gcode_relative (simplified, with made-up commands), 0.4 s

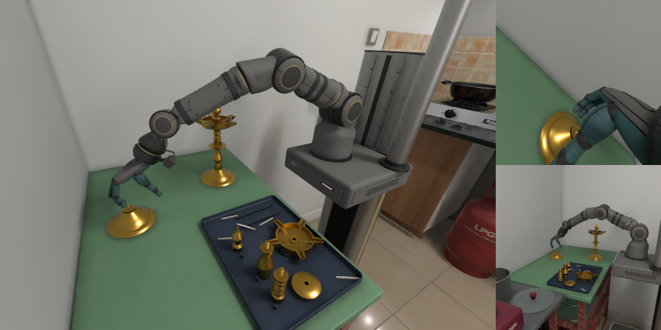R 689 -53 104, 0 0 -100, 100 -6 0, 73, tips 12 -23 97, 18 62 105, 3 62 105. Base. Camera 664 483 467, -44 -76 -48, -88 48 4

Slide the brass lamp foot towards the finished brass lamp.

G91 G1 X14.2 Y-26.3 Z-16.7 A-1.5 B-11.5 C-4.2 S72.9
